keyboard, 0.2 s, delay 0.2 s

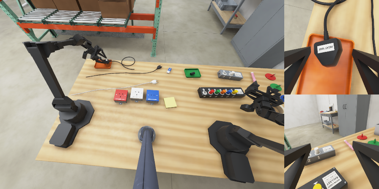R 676 474 335, 50 11 86, 86 6 -51, 66. L -316 597 683, 53 85 0, 8 -5 -100, 66. Camera 652, 0 86 50, 100 0 0

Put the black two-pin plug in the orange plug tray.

L> d11 r21 s1 i5 q3 l4
